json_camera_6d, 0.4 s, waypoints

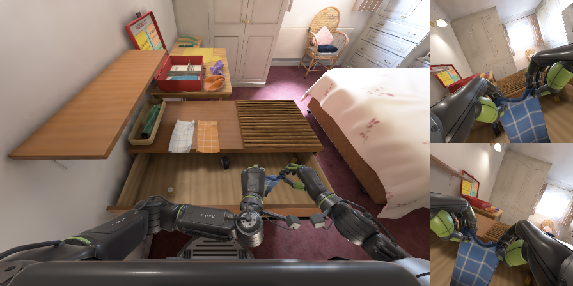R 261 124 544, -39 11 92, -1 -99 11, 0, tips 15 40 123, 21 55 125, 4 56 125, -13 55 121, -28 52 109. L 174 128 545, 38 10 92, 0 99 -11, 0, tips 16 -43 122, 22 -57 125, 4 -57 124, -12 -52 122, -27 -54 109. Base. Head 0 50. Camera 1308, 0 -64 -77
{"right": {"position": [0.261, 0.124, 0.544], "rotation": [-0.923, -0.034, -0.384, -0.010, -0.994, 0.111], "gripper": 0.000, "thumb": [0.015, 0.040, 0.123], "index": [0.021, 0.055, 0.125], "middle": [0.004, 0.056, 0.125], "ring": [-0.013, 0.055, 0.121], "little": [-0.028, 0.052, 0.109]}, "left": {"position": [0.174, 0.128, 0.545], "rotation": [0.927, -0.045, -0.373, 0.003, 0.994, -0.113], "gripper": 0.000, "thumb": [0.016, -0.043, 0.122], "index": [0.022, -0.057, 0.125], "middle": [0.004, -0.057, 0.124], "ring": [-0.012, -0.052, 0.122], "little": [-0.027, -0.054, 0.109]}, "base": [0.000, 0.000, 0.000], "head": [0.000, 0.873]}

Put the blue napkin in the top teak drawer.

{"right": {"position": [0.273, 0.146, 0.547], "rotation": [-0.924, -0.052, -0.379, -0.012, -0.986, 0.166], "gripper": 0.000, "thumb": [0.016, 0.046, 0.121], "index": [0.021, 0.051, 0.123], "middle": [0.004, 0.053, 0.124], "ring": [-0.013, 0.055, 0.121], "little": [-0.028, 0.052, 0.109]}, "left": {"position": [0.187, 0.149, 0.548], "rotation": [0.928, -0.065, -0.368, 0.003, 0.986, -0.168], "gripper": 0.000, "thumb": [0.018, -0.057, 0.116], "index": [0.021, -0.046, 0.121], "middle": [0.004, -0.052, 0.122], "ring": [-0.012, -0.052, 0.122], "little": [-0.027, -0.054, 0.109]}, "base": [0.000, 0.000, 0.000], "head": [-0.002, 0.874]}
